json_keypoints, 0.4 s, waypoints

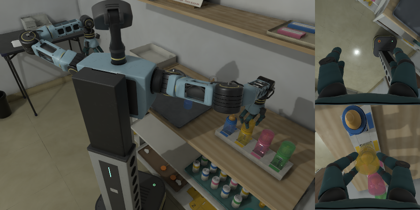R 205 -608 164, 1 1 -100, 67 -74 0, 38, tips 20 -27 130, 19 27 131, -19 27 131, -19 -27 131. L 329 341 289, 0 0 -100, 0 -100 0, 112, tips 19 66 131, 19 -66 131, -19 -66 131, -19 66 131. Base. Camera -681 -446 893, 73 27 -62, 34 -94 0
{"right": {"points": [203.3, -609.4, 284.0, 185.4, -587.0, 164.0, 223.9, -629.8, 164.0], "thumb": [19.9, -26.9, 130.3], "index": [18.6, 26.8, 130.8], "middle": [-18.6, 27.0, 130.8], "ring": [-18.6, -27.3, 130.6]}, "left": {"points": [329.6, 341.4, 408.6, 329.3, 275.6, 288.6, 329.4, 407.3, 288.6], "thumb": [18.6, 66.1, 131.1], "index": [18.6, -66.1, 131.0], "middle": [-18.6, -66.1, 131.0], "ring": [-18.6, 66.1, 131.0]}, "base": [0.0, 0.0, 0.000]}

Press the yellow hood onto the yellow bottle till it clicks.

{"right": {"points": [202.2, -609.1, 280.0, 188.9, -593.7, 159.9, 216.6, -624.5, 160.1], "thumb": [19.0, -2.2, 121.9], "index": [18.6, -11.6, 111.8], "middle": [-18.6, -11.4, 112.4], "ring": [-18.6, 11.3, 113.0]}, "left": {"points": [329.0, 341.8, 408.7, 328.8, 275.9, 288.8, 328.9, 407.6, 288.7]}, "base": [0.2, 0.4, 0.000]}
